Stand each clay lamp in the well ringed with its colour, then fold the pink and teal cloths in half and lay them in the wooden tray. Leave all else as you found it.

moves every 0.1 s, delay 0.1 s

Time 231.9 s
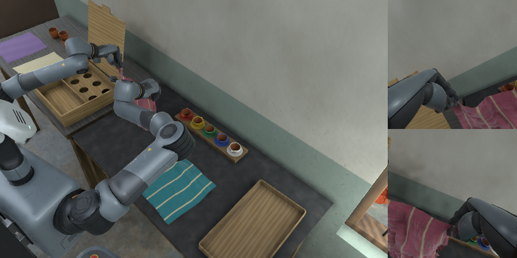C547 R453719509497592538574476563000t516541624i524550625m506550625r487548621e485669399 L417708543530594515444530423000t514459624i523453624m506451625r487453621e311701481

R509488495497498493500 L502511509498510498500t505478491
R506493497499499495500 L500507506499507498500e500500500
R502496499
R500498500
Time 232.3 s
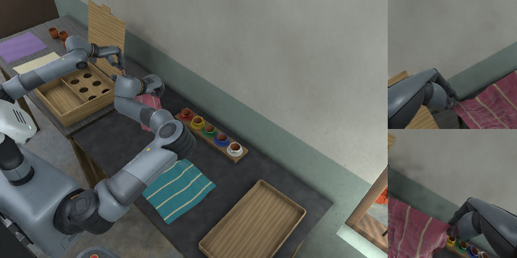C547 R457713507507594534569471566000t516541624i524550625m506550625r487548621e486665396 L418713547535593507433530433000t514458623i524453624m506450626r487453621e312703481

hold
hold
L501500500
hold
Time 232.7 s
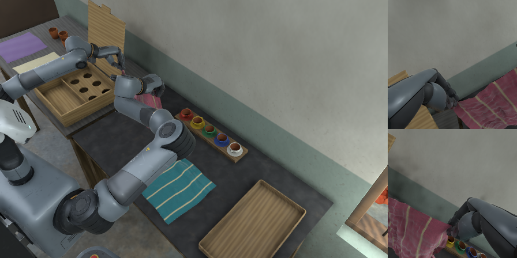C547 R457713507508594534569470566000t516541624i524550625m506550625r487548621e485665396 L418713547535593507432531433000t514458623i524452624m506450626r487453621e311702481

hold
hold
hold
hold
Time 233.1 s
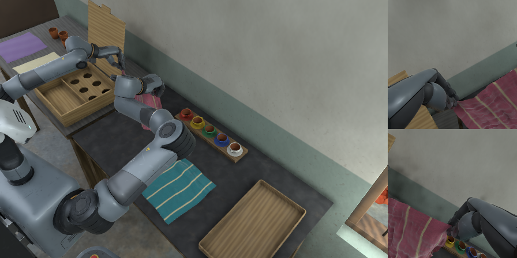C547 R457713507507594534569470566000t516541624i524550625m506550625r487548621e485665396 L418713547535593507432531433000t514458623i524452624m506450626r487453621e312702481

hold
hold
hold
hold
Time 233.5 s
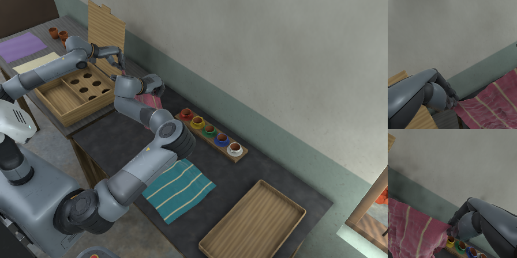C547 R457713507507594534569470566000t516541624i524550625m506550625r487548621e485665396 L418713547535593507432530433000t514458623i524452624m506450626r487453621e312702481

hold
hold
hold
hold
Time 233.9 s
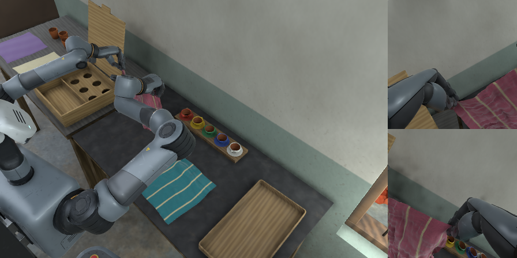C547 R457713507507594534569470566000t516541624i524550625m506550625r487548621e485665396 L418713547535593507432530433000t514458623i524452624m506450626r487453621e312702481

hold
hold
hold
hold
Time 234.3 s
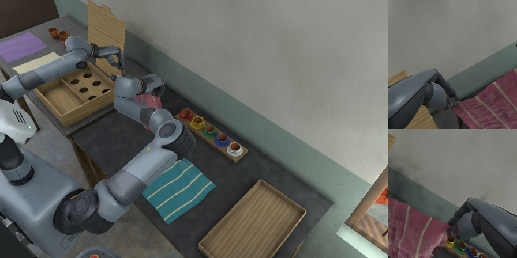C547 R457713507507594534569470566000t516541624i524550625m506550625r487548621e485665396 L418713547535593507432531433000t514458623i524452624m506450626r487453621e312702481

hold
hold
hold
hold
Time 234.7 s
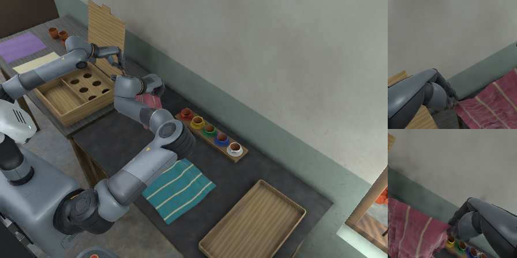C547 R457713507507594534569470566000t516541624i524550625m506550625r487548621e485665396 L418713547536593507432531433000t514458623i524452624m506450626r487453621e312702481

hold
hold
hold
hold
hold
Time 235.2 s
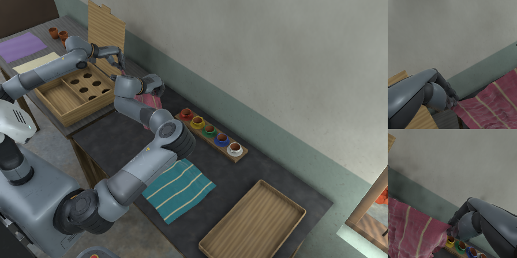C547 R457713507507594534569470566000t516541624i524550625m506550625r487548621e485665396 L418713547535593507432530433000t514458623i524452624m506450626r487453621e312702481

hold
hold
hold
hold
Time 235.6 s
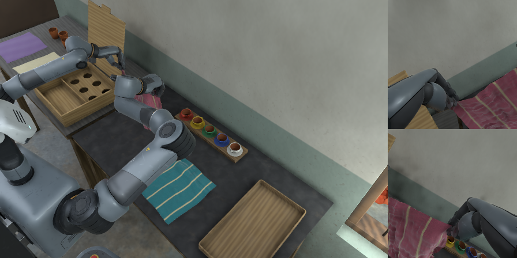C547 R457713507507594534569470566000t516541624i524550625m506550625r487548621e485665396 L418713547535593507432530433000t514457623i524452624m506449626r487453621e312702481

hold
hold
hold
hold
R503506498 L502506499
